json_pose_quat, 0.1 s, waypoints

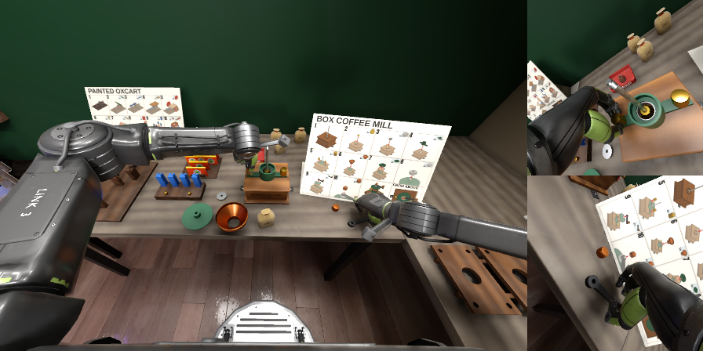R 416 -350 19, 11 -29 -95, 94 34 0, 16, tips 17 25 107, 17 69 108, 6 44 74, -10 40 66, -21 39 60. L 552 48 114, -1 1 -100, -98 -19 1, 17, tips 16 -32 124, 23 -64 125, 6 -63 125, -10 -40 63, -21 -39 57. Base. Head 0 47. Camera 102 -2 557, 69 0 -73, 0 -100 0
{"right": {"position": [0.416, -0.350, 0.019], "rotation": [0.131, 0.569, 0.807, -0.090], "gripper": 0.016, "thumb": [0.017, 0.025, 0.107], "index": [0.017, 0.069, 0.108], "middle": [0.006, 0.044, 0.074], "ring": [-0.010, 0.040, 0.066], "little": [-0.021, 0.039, 0.060]}, "left": {"position": [0.552, 0.048, 0.114], "rotation": [0.001, -0.770, 0.638, 0.008], "gripper": 0.017, "thumb": [0.016, -0.032, 0.124], "index": [0.023, -0.064, 0.125], "middle": [0.006, -0.063, 0.125], "ring": [-0.010, -0.040, 0.063], "little": [-0.021, -0.039, 0.057]}, "base": [0.000, 0.000, 0.000], "head": [0.004, 0.813]}

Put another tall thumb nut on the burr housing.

{"right": {"position": [0.417, -0.350, 0.019], "gripper": 0.015, "index": [0.017, 0.068, 0.107], "middle": [0.006, 0.044, 0.075], "ring": [-0.010, 0.040, 0.067]}, "left": {"position": [0.554, 0.047, 0.115], "rotation": [0.000, -0.603, 0.797, 0.005], "gripper": 0.002, "thumb": [0.015, -0.046, 0.119], "index": [0.023, -0.058, 0.123], "middle": [0.006, -0.055, 0.122], "ring": [-0.010, -0.040, 0.061], "little": [-0.020, -0.040, 0.055]}, "head": [-0.002, 0.811]}
